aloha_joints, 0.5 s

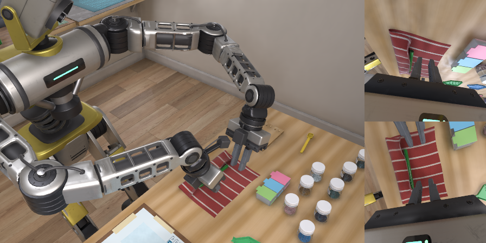R joints 77 4 -90 70 -95 64 -17, 479 112 41, 5 37 -93, 99 -13 0, 18. L joints 76 48 -87 81 103 -73 110, 495 217 41, -5 -37 -93, 99 -14 0, 18. Torso joints 329. Base. Camera 828 -339 727, -54 56 -63, 77 64 -9
[1.323, 0.846, -1.515, 1.410, 1.795, -1.268, 1.921, 0.16, 1.342, 0.066, -1.572, 1.228, -1.666, 1.110, -0.297, 0.16, 0.329, 0.000, 0.000, 0.000]

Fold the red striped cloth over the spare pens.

[1.332, 0.708, -1.493, 1.175, 1.808, -1.314, 1.829, 0.16, 1.342, -0.003, -1.536, 0.990, -1.603, 1.130, -0.485, 0.16, 0.329, 0.000, 0.000, 0.000]
